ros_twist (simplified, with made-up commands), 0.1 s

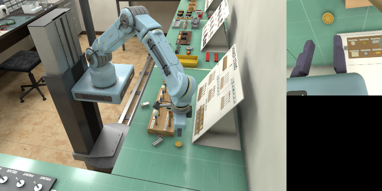R 536 -369 102, 0 0 -100, -10 100 0, 36. Base. Camera 582 -993 743, -22 76 -61, 97 23 -7

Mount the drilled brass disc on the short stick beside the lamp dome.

twist: {linear: {x: 0.005, y: -0.003, z: -0.154}, angular: {x: 0.00, y: 0.00, z: 0.00}}
gripper: {position: 0.036}
cmd_vel: {linear: {x: 0.000, y: 0.000}, angular: {z: 0.00}}
